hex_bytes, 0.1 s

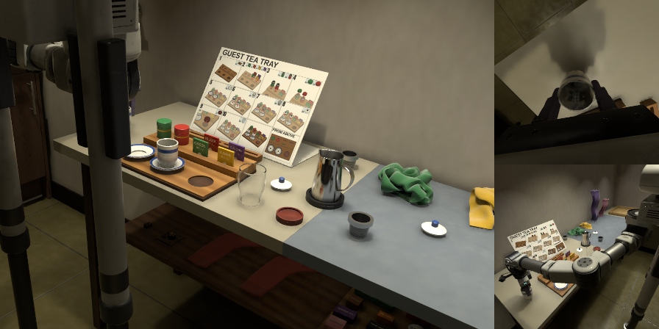R -360 536 1484, 0 100 0, 78 0 63, 56. Base. Camera 611, 3 42 91, 100 -7 0

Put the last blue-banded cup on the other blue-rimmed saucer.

6CF7BD7B980080080094D800800800
